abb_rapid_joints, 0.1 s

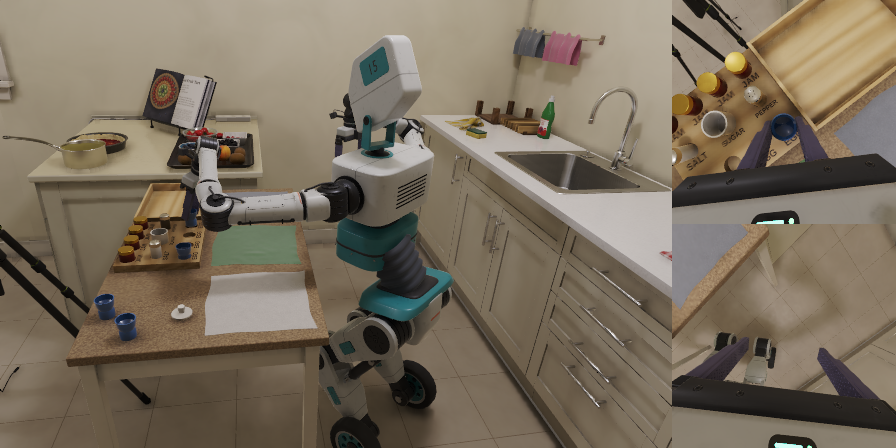R joints 98 56 -66 117 -71 115 -114, 362 -250 140, 0 0 -100, 0 -100 0, 128. L joints 84 56 -67 94 -109 97 53, 562 363 71, 32 12 -94, 34 -94 0, 43. Torso joints 206. Base. Camera -699 1171 744, 56 -71 -44, -77 -63 4
T_ROB_R: MoveAbsJ [98.1,56.0,-65.7,116.6,-70.6,115.1,-114.1], vmax, fine, tool0;
T_ROB_R: g_MoveTo 128.0;
T_ROB_L: MoveAbsJ [84.5,55.9,-67.2,93.7,-108.7,96.9,53.2], vmax, fine, tool0;
T_ROB_L: g_MoveTo 42.9;
Set_torso [206.4];
Set_base [0.0,0.0,0.0];

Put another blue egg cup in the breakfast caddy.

T_ROB_L: MoveAbsJ [83.7,56.1,-67.4,94.0,-109.1,96.0,53.4], vmax, fine, tool0;
T_ROB_L: g_MoveTo 39.9;
